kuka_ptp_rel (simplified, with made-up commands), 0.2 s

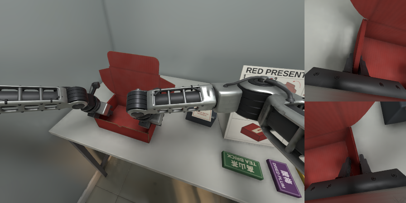R joints 79 5 -98 95 55 -94 109, 437 18 50, 40 -18 -90, -31 -95 6, 27. L joints 89 56 -116 107 56 -43 52, 500 239 25, 47 -13 -87, -28 -96 0, 14. Torso joints 369. Base. Head 3 43. Camera 122 4 466, 73 4 -69, 5 -100 0

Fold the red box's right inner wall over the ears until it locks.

R: PTP_REL {A1 -0.69, A2 2.04, A3 -2.07, A4 3.97, A5 -4.68, A6 1.06, A7 3.04}
R: GRIP(19.5)
L: PTP_REL {A1 0.01, A2 -0.06, A3 0.01, A4 -0.03, A5 0.03, A6 -0.04, A7 0.00}
L: GRIP(12.5)
